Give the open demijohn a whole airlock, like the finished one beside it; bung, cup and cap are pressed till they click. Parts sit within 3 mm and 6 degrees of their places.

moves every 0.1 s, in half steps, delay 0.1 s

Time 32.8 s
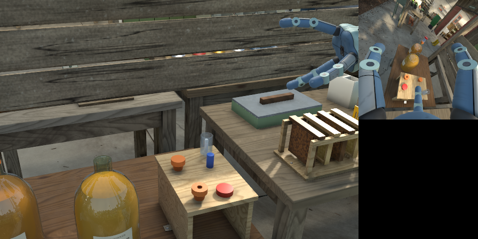C526 R559555426405528489486491599142t500418647i571541647m429541647e641472381

hold
B500502500
B500506500
B500511500
B500516500
B500522500
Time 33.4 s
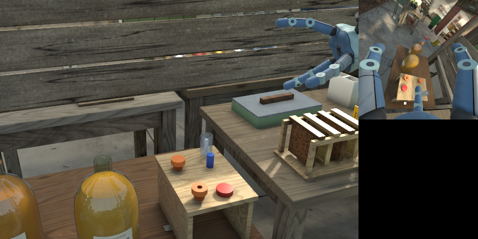C526 R556555425405528489486491599142t500418647i571541647m429541647e639472381

B500526500
B500530500
B500532499
B500534499
B500536500
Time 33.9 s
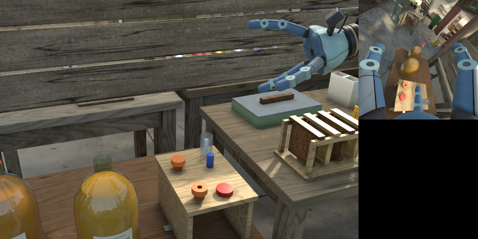C526 R541555421405528489486491599142t500418647i571541647m429541647e625472377

B500536500
B500535500
B500533500
B500531500
B500528499
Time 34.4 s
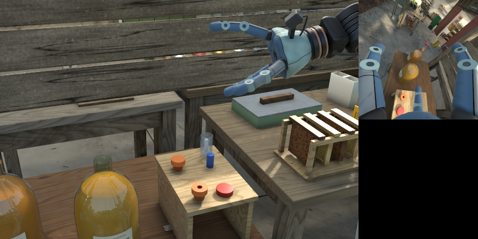C526 R522555416405528489486491599142t500418647i571541647m429541647e606472372

B500525499
B500520500
B500514500
B500509500
hold
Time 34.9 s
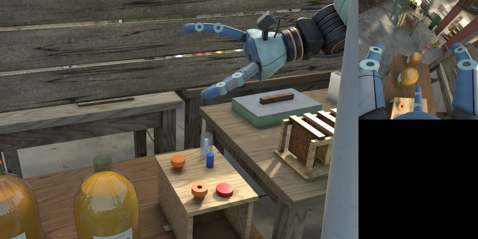C526 R511555413405528489486491599142t500418647i571541647m429541647e595472368

hold
hold
hold
hold
R499502510506494490500t500504500i496498500m504498500
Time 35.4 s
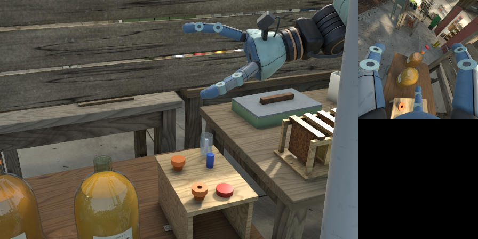C526 R511555413405528489486491599142t500418647i571541647m429541647e594472368

R500504519512486481500t500512500i490494500m510494500
R501512525516482476500i490494500m510494500
R502522527517482474500t500509499i491495499m509495499
R502532527517482474500t500506500i491495500m509495500
R500542528517482474500t500506500i490495500m510495500
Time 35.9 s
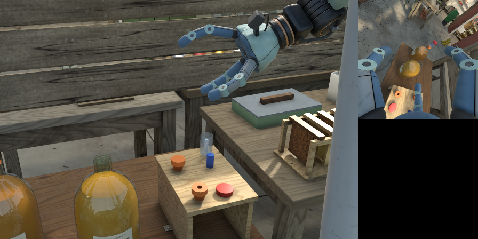C526 R512558418412545482472483595121t500431647i559534647m441534647e593472370

R501554532519482473500t500506500i490494500m510494500
R500564535519482473500t500507500i490494500m510494500
R500574535516482472500t500507500i490494500m510494500
R501584537516482472500t500508500i490494500m510494500
R501592537517482474500t500508500i490494500m510494500
